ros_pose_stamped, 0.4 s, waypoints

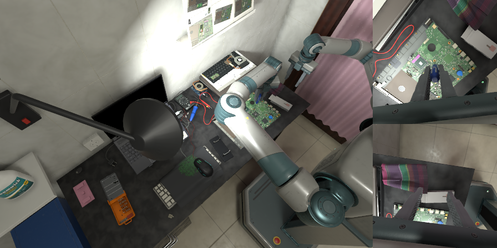R 497 -347 148, 0 0 -100, -100 1 0, 60. L 551 -136 118, 0 -1 -100, -63 -77 1, 19. Base. Camera 252 577 1131, 39 -27 -88, -65 -76 -5
right_pose: {position: {x: 0.4967, y: -0.3473, z: 0.1478}, orientation: {x: 0.703, y: -0.711, z: 0.000, w: 0.001}}
right_gripper: {position: 0.0601}
left_pose: {position: {x: 0.5510, y: -0.1365, z: 0.1179}, orientation: {x: 0.941, y: -0.337, z: -0.001, w: 0.005}}
left_gripper: {position: 0.0192}
base: {forward: 0.0000, left: 0.0000, turn_left: 0.000}

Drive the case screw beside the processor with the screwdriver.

right_pose: {position: {x: 0.4968, y: -0.3473, z: 0.1477}, orientation: {x: 0.703, y: -0.711, z: 0.000, w: 0.001}}
left_pose: {position: {x: 0.5502, y: -0.1366, z: 0.1158}, orientation: {x: 0.768, y: -0.640, z: -0.005, w: 0.002}}
left_gripper: {position: 0.0000}
